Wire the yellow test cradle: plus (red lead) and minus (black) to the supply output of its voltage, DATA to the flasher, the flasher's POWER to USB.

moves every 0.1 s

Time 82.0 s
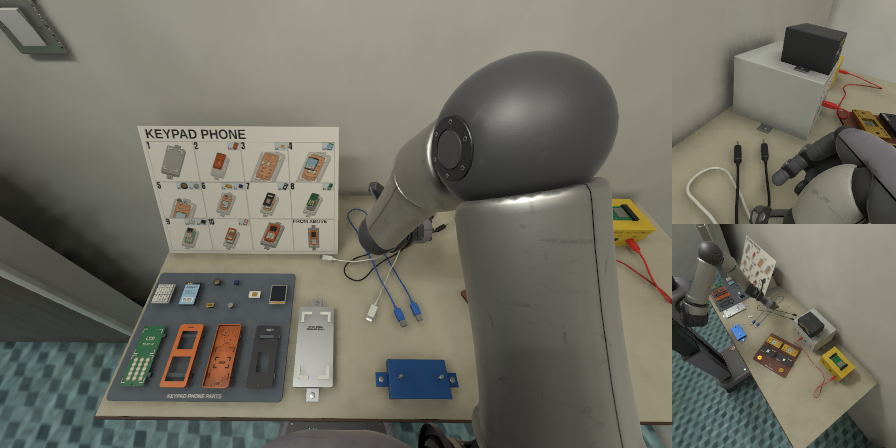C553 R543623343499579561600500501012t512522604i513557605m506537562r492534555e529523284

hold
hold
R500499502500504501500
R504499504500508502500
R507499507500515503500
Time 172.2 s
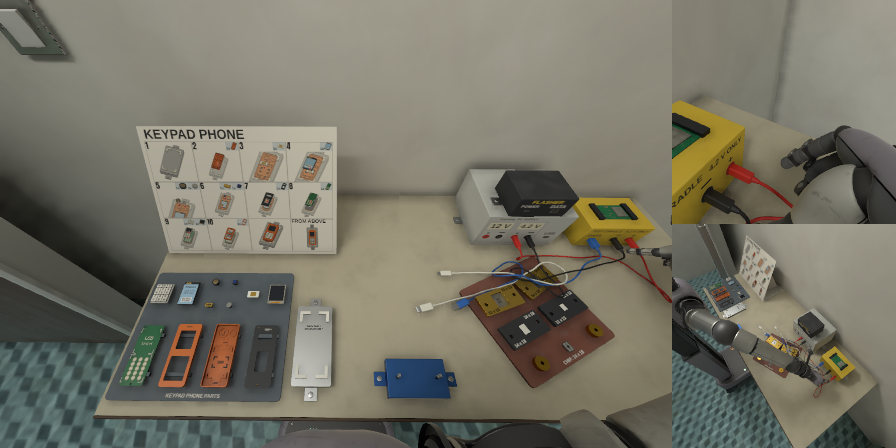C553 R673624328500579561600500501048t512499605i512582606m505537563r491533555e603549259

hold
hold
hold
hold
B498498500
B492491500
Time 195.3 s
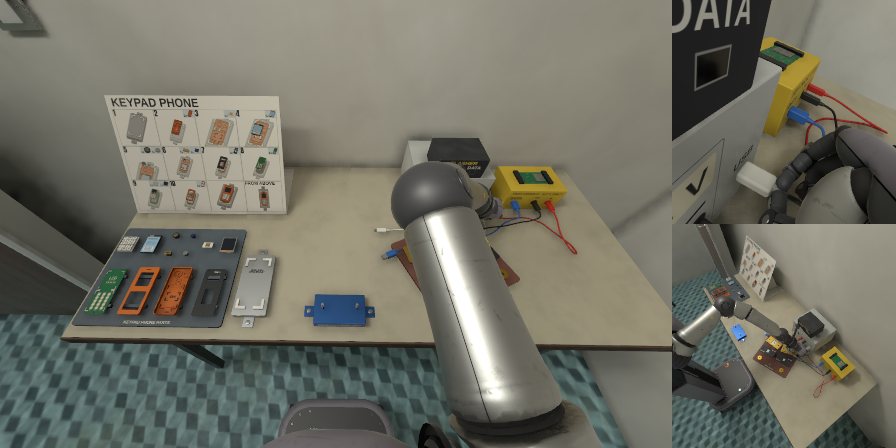C552 R596637369500587550600500500000t514530590i516544589m506536560r492534554e529557304

R499499504t500491502i498513502m500500502r500500502
R500499501t500490501i498514502
R501499500500499500500i498513502
R501499499i498511502
R500497496i499503500
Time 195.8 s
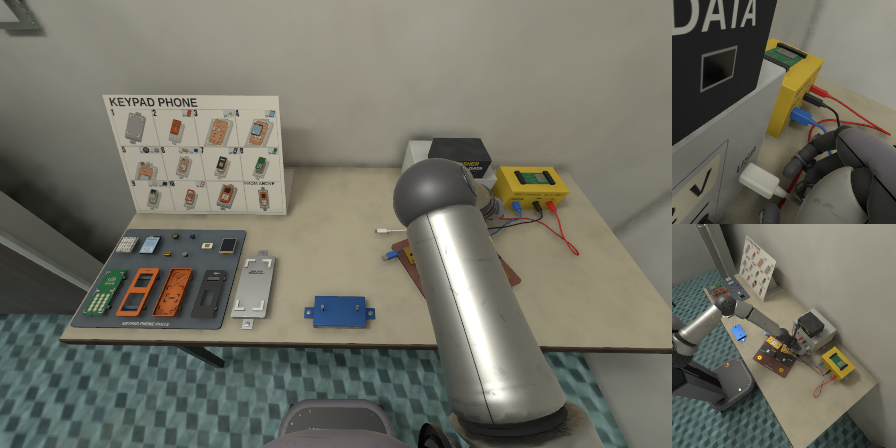C553 R596637368500587550600500501016t514520591i514561592m506536562r492534555e530556302

R499492494i500499500
R499484491
R499474485i500498500
R499468481t500501500
R498469480
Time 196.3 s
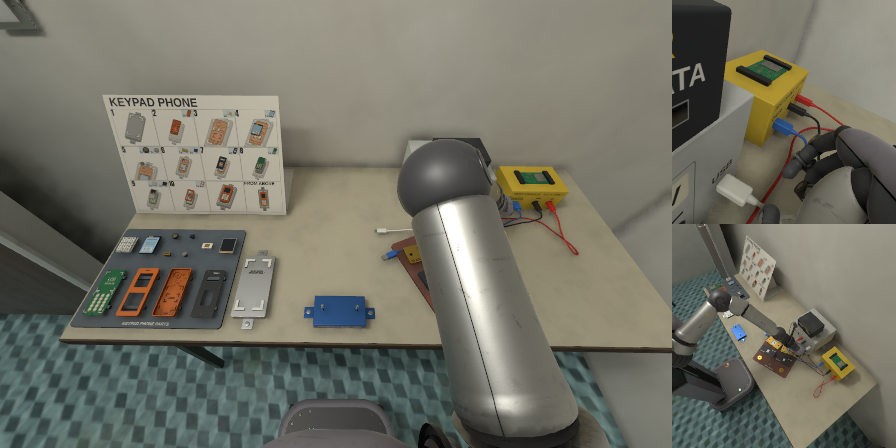C553 R596629363500587550600500501015t514520591i514559592m506536562r492534555e529548300

R498477484
R499486491
R499494496
hold
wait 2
Rt500498503i499503505
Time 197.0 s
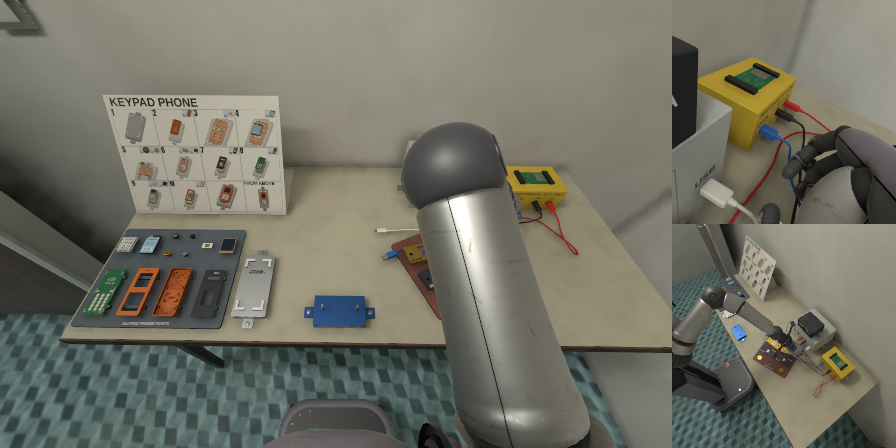C553 R596625360499587550600500501015t514520591i514559592m506536562r492534555e529542297

Rt500490510i498512511
Rt501478513i499523512
Rt500475509i500522507
Rt499480502i501516500
Ri501507499
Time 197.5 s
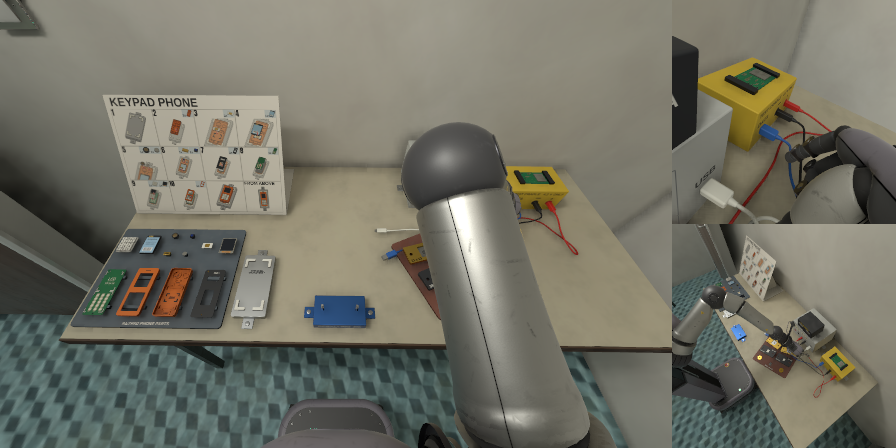C553 R596625360499587550600500501056t514492604i513587604m506536562r492534555e529542297

hold
Ri500501500
hold
B500508500
B499522500
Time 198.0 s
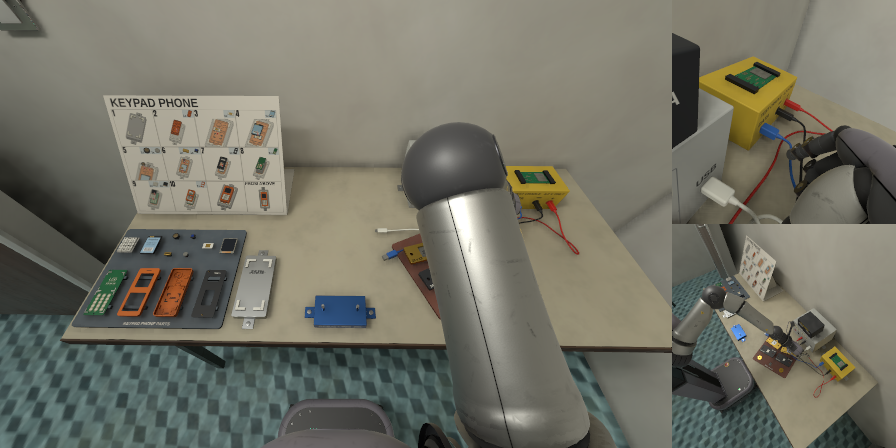C553 R595625360499587550600501501060t513490603i513589604m506536562r492534555e528542297

B499536500
B498543500
B498540500
B499527500
hold
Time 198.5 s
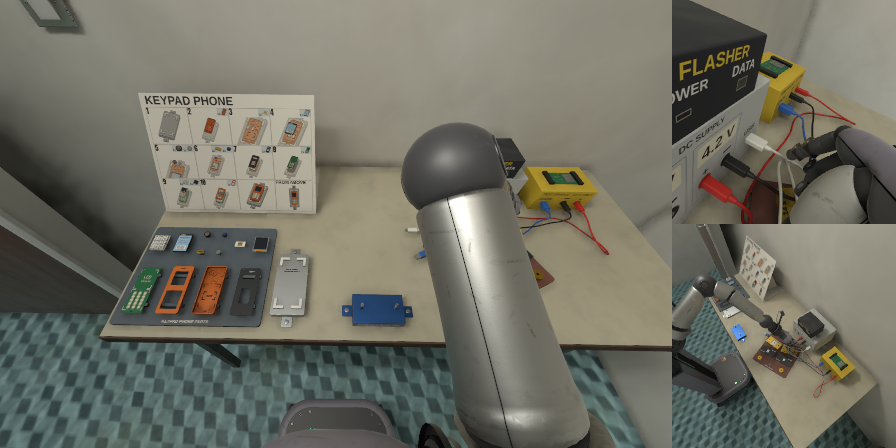C553 R597624360500587550600499501060t513490603i513589604m506536562r492534555e532542297

hold
hold
hold
hold
hold
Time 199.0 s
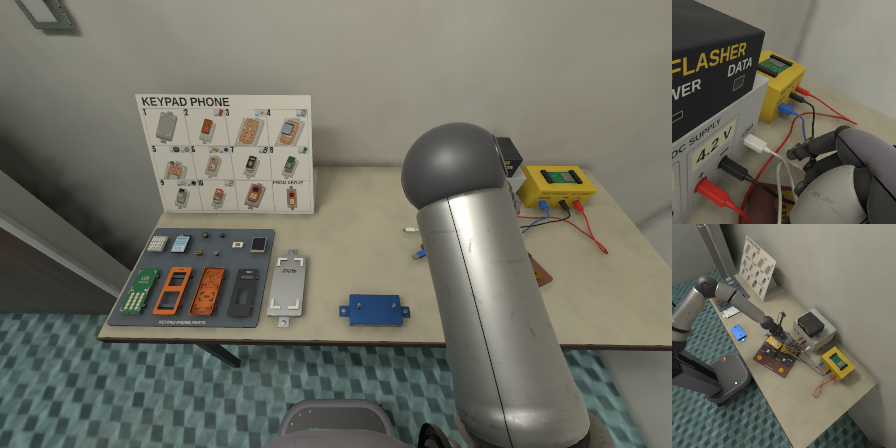C553 R596625360500587550600500501060t513490603i513589604m506536562r492534555e529542297

hold
hold
R498499498500496500500t500512501i500494501
R495498496500491500500t500517501i500489501
R492498494500485500500t500515501i500488501
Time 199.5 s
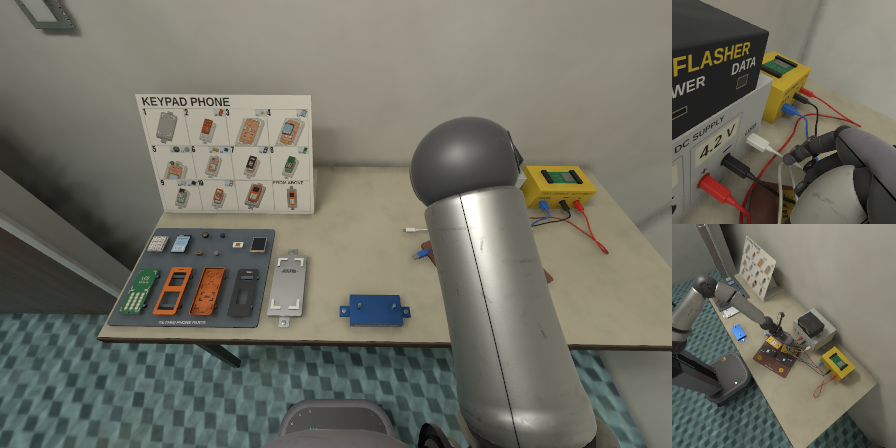C553 R595625360497587550600500507043t513503604i513580605m506536562r492534555e531540297

R489497492500480500500t500513500i500487500
R487497491501477500500t500514500i500487500
R486497491501476500500t500512500i500488500
R486497492501475500500t500503500i500489500
R486497492501475501500t500501500i500495500
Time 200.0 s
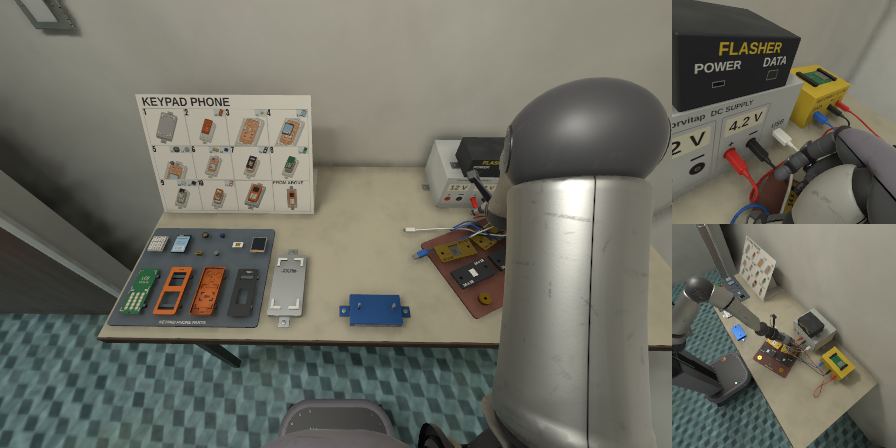C553 R590624356481587546592500539019t513517605i513561605m506536562r492534555e546529291

R486497492501475501500t500502500i500496500
R486497492500475501500
R485498492500475500500t500509498i501490498m500500499r500500499
R486498492500475500500t500502500i500499500m500501500r500499500
R486499492501475500500
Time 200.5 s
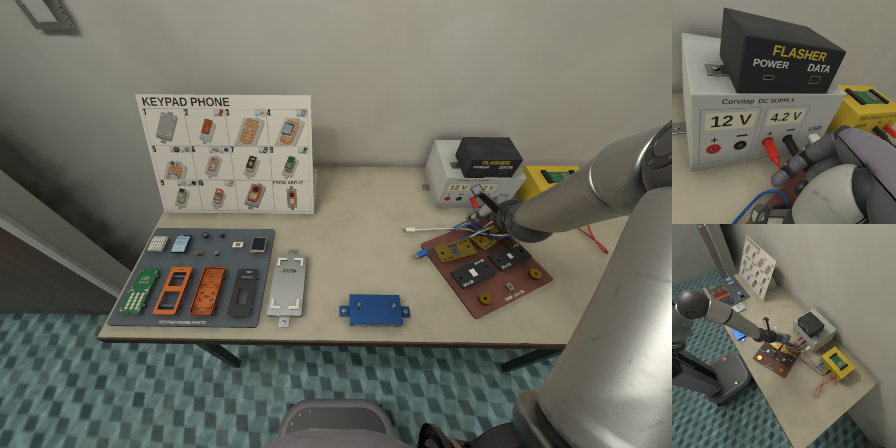C553 R584623353465586537573500569012t513522604i513556605m506537562r492534555e566525282

R486500492501475501500t499497501i499504501e549507473
R486500492501475501500e550513471
R486501492500475501500e554520467
R486502492500475500500e561532461
R485503493500475500500
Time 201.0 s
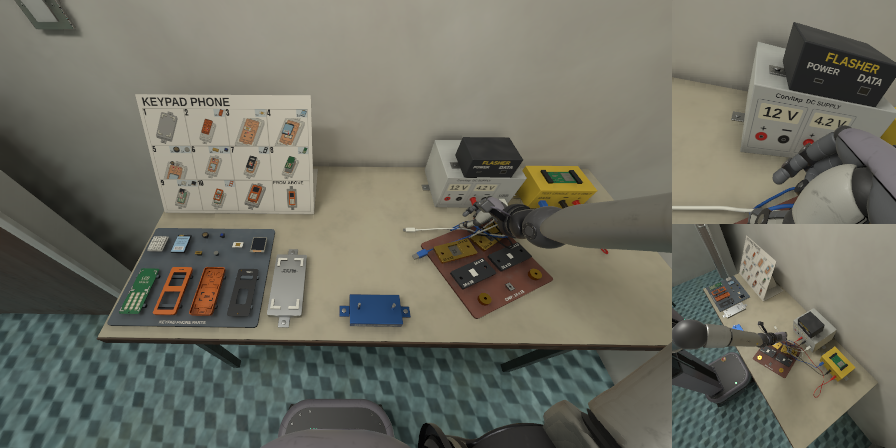C553 R577624349453586522544500590015t512520605i513558605m506537562r492533555e587531270

R485504493500475500500
R486504494500476500500
R488504493501476500500
R489504492501476501500
R487505492501476501500
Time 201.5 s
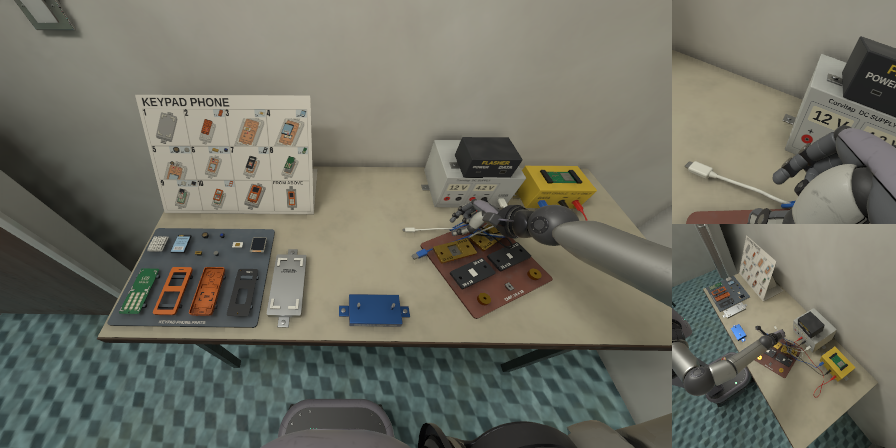C553 R572626346448586505510500599015t512520605i513558605m506537562r492533555e608559254

R486505492501475501500
R485505493501475501500
R484505493500475501500
R484506494500475501500
R484506493500476500500
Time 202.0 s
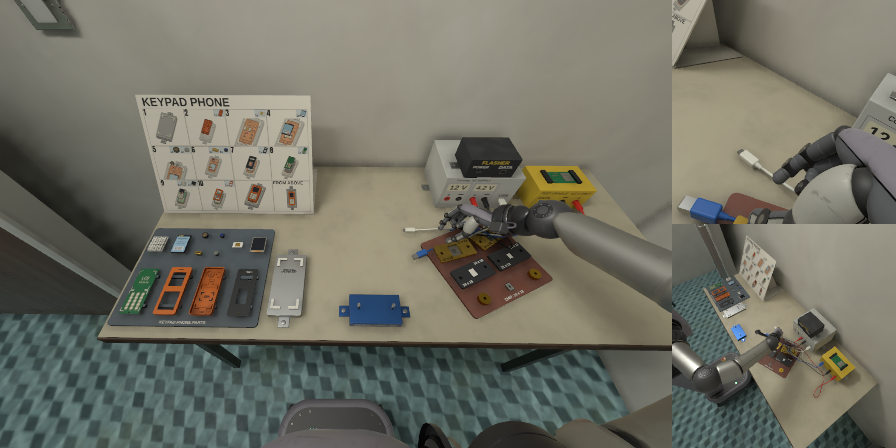C553 R566629343449585486475500597015t512520605i513558605m506537562r492533555e608565258

R486505494500479500500
R489504495500483500500
hold
R496500499501495500500
R499500499
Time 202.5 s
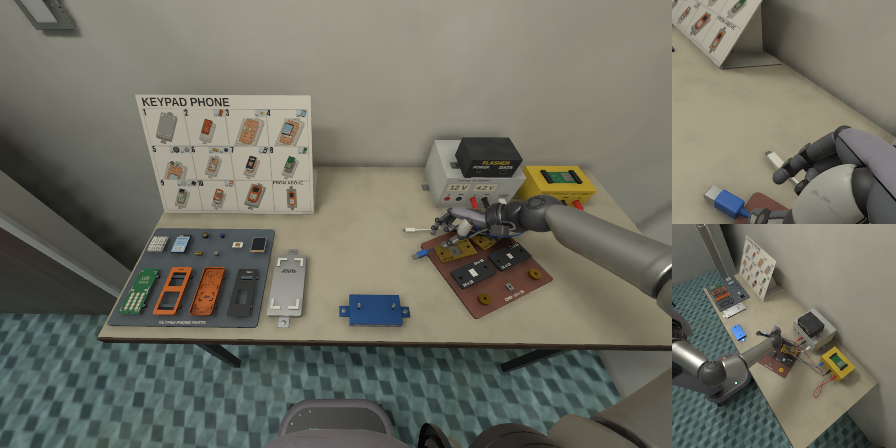C553 R563631341452585477457500590015t512520605i513558605m506537562r492533555e606565263

hold
hold
hold
R495504498
R490510496499501500500
R484519493499502500500
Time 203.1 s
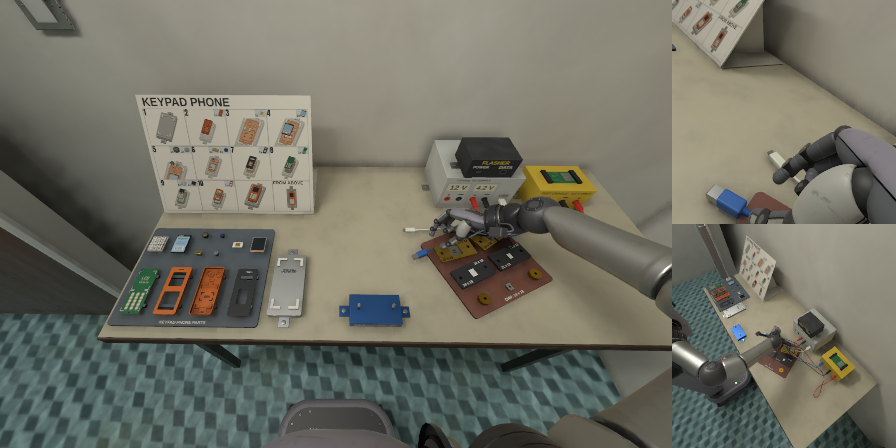C553 R562632340452585478457500590015t512520605i513558605m506537562r492533555e606566263

R481525491
R484524492500502500500
R488520495
R494513497
R496509498
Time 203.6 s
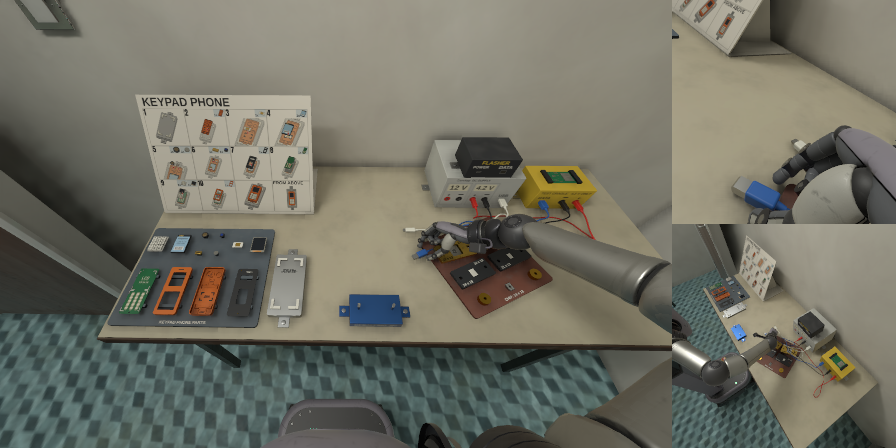C553 R556641338451585478459500591015t512520605i513558605m506537562r492533555e605568265

hold
hold
hold
Rt500506500i500495500
Rt500507500i500494500
Ri500494500
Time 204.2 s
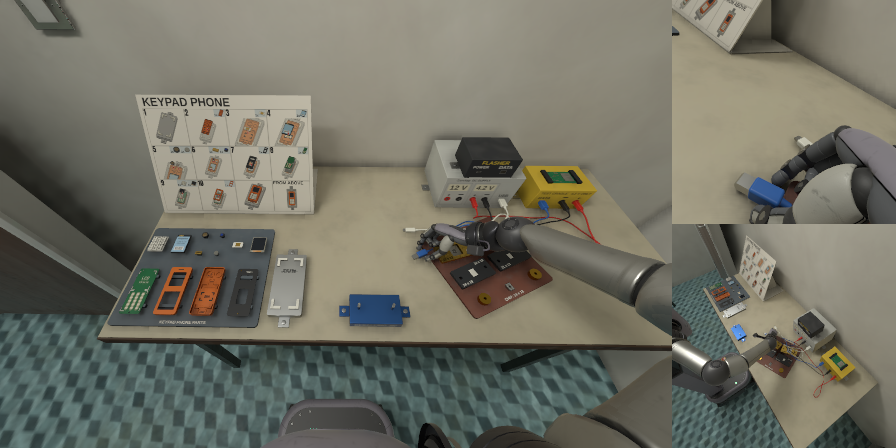C553 R556642338451585478459500591009t513524605i513555606m506537562r492533555e605568265

Rt500506500i501494500
Rt500505500i501494500
Rt500502499i500497499
Rt501509496i502490496m500500499r500501499
Rt502517493i503483493m500500497r500500498
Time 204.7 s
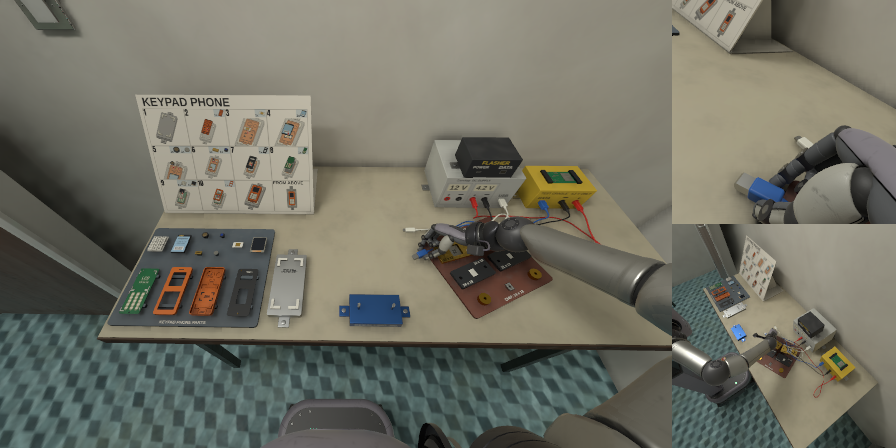C553 R556642338451585478459500591004t513527605i513551605m506537562r492534555e605568265

Rt502519493i503482493r500500498
Rt501515495i502486495m500500497r500500498
Rm500500497r500500498
Rt501509497i502491497r500500498
Ri501491497m500500497r500500498
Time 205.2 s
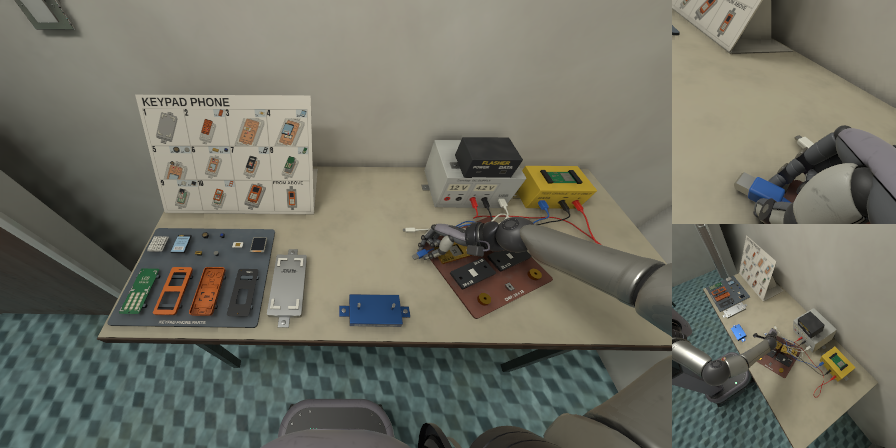C553 R556642338451585478459500591003t513528604i514550605m506537557r492534551e605568265

Rr500500498
Rm500500498r500500498
R499496500m500500498r500501498
R499491500
R504479501500502500500
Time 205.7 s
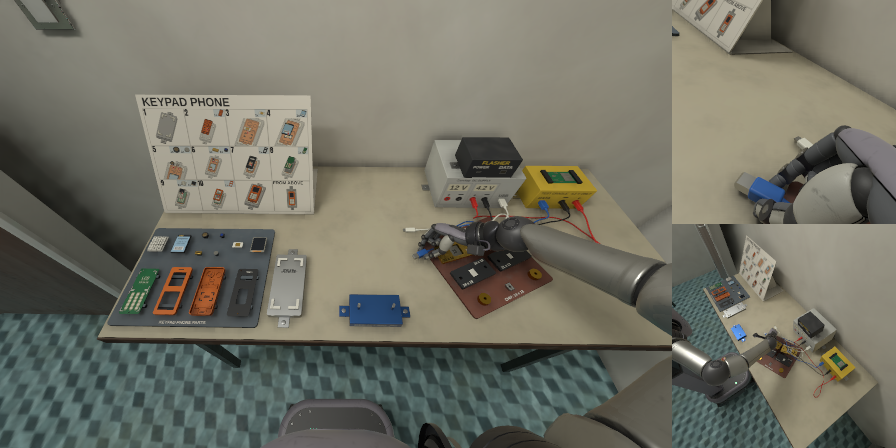C553 R556641338451585478459500591004t513527604i513550605m506537554r492535548e605568265

R513464503500506500500m500501499r500501499
R522457505500512500500
R530461506500518500500
R533470506500522500500
R535476507501524500500e509508469
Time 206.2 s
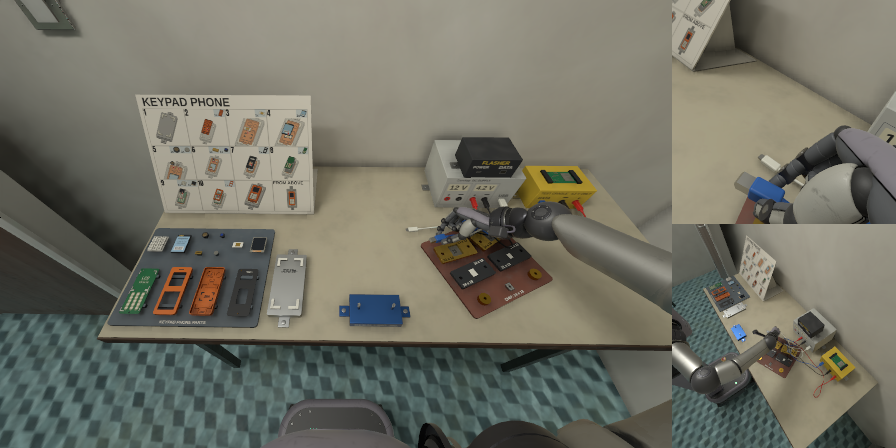C553 R565627340448585487476500597004t513527604i513550605m506538553r492536547e609565255

R534479507501525500500
R533481507501525500500
R531482507501525500500
R529483507501525500500
R527485507500525500500
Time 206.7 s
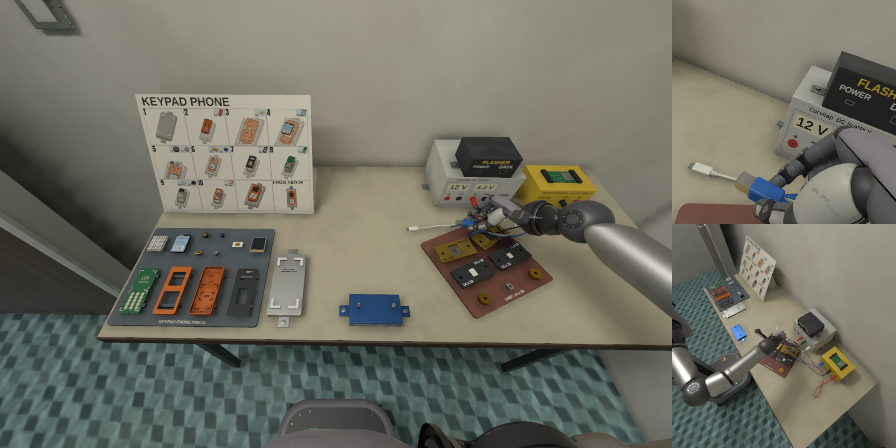C553 R579619344447585508512499599004t513528604i513550605m506538553r492536547e611570245

R524487507500525500500
R522488508501525500500
R519489508501525500500
R518491508501525500500
R516492508501525500500
